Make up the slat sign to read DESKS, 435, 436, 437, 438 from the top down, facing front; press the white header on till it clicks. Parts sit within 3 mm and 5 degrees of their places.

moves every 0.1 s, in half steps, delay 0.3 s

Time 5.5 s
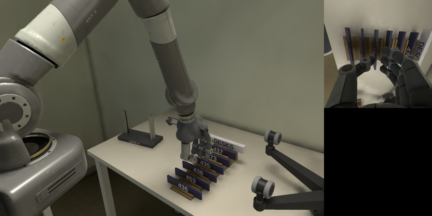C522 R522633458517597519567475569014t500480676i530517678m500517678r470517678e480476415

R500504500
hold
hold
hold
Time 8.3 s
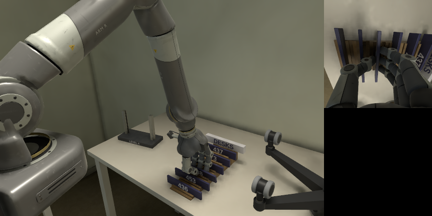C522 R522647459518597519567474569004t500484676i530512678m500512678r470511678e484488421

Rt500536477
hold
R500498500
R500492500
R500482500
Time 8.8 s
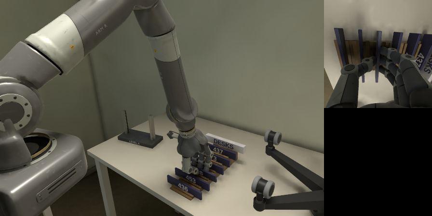C522 R522647459518597519567474569001t500487675i530511677m500511678r470511677e484488421

R500466500
R499452498
R498434501498498501500
R498420504
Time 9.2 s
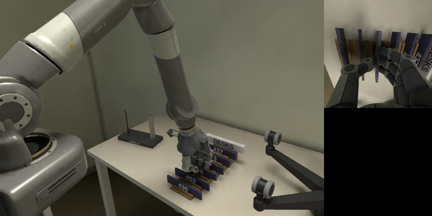C522 R522644460518597519567474569001t500487675i530511677m500511678r470511677e484486421

R491410512497496502500
R483406524495494504500
R472414542495494504500
R460430559497494502500
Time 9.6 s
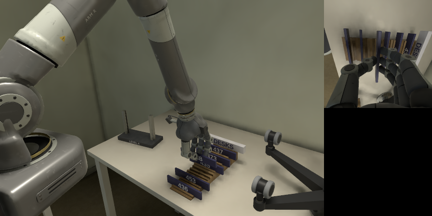C522 R522629460517597518566475570001t500487675i530511677m500511678r470511677e479476415

R450452572497492502500
R443470580495492504500e468496527
R440486582497494502500e473508537
R440498582497494502500e472516545
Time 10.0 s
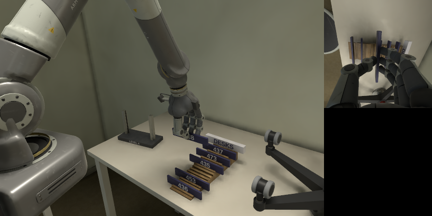C522 R515611470515597517563478574001t500487675i530511677m500511678r470511677e468465413

R439502584498494504500e471520548
R440502585498494504500e473522547
R440502585497494502500e475524545
R439502584497494502500
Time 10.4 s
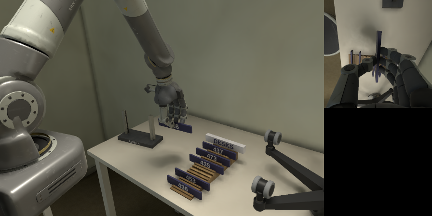C522 R501609488512598514560481578001t500487675i530511677m500511678r470511677e460466421

R439502584498492501500
R440500582500492503500
R440500582498494504500
R441502584497494502500
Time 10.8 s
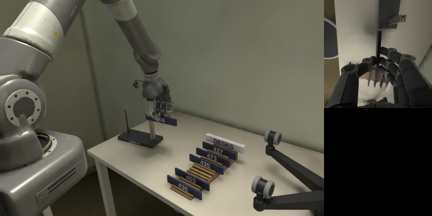C522 R488609507509599512557485581001t500487675i530511677m500511678r470511677e455472431

R440502585
R439502584
R444500574
R452500565
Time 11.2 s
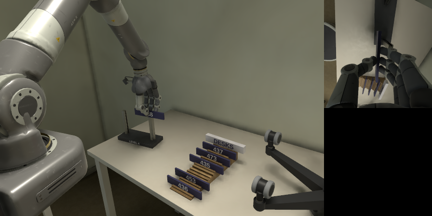C522 R473610527506599510553488584001t500487675i530511677m500511678r470511677e447482443

R462500552
R471500541
R479500529
R485500520
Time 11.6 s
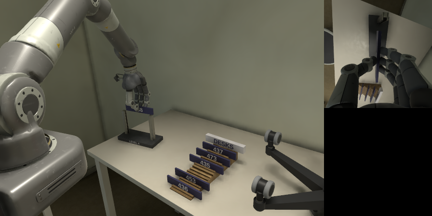C522 R461610542507599510553488584001t500487675i530511677m500511678r470511677e441491451

R491500512
R497500505
R500500503
hold
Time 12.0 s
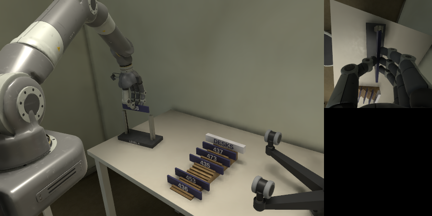C522 R458610547507599511553487584001t500487675i530511677m500511678r470511677e439495453

hold
hold
Rt500536478i500480490m500479490r500479490
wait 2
R506504501
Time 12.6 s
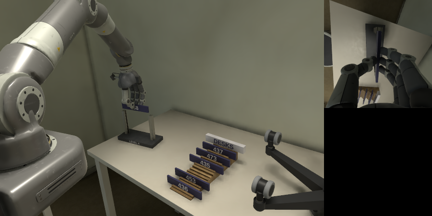C522 R458610547507599511553487584001t500487675i530511677m500511678r470511677e438495454

R510508503
R507510502
R502510503
R500514500
R500520500
